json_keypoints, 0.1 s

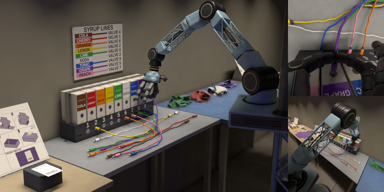R 748 -299 149, 9 20 -98, 26 94 22, 0, tips 0 -14 158, 30 94 176, 0 7 160, -30 94 176. Base. Camera -78 2043 781, 34 -91 -24, -94 -35 0
{"arm": {"points": [736.6, -322.9, 266.3, 745.1, -308.6, 147.1, 750.3, -289.8, 151.4], "thumb": [0.0, -14.0, 158.0], "index": [30.3, 94.2, 176.2], "middle": [0.0, 7.3, 159.8], "ring": [-30.3, 94.2, 175.8]}, "base": [0.0, 0.0, 0.000]}

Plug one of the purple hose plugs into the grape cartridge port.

{"arm": {"points": [738.9, -323.3, 265.1, 747.5, -309.0, 145.9, 752.7, -290.2, 150.2], "thumb": [0.0, -3.2, 151.1], "index": [30.3, 94.3, 176.2], "middle": [0.0, -9.1, 149.3], "ring": [-30.3, 94.3, 175.7]}, "base": [0.1, 0.0, 0.000]}
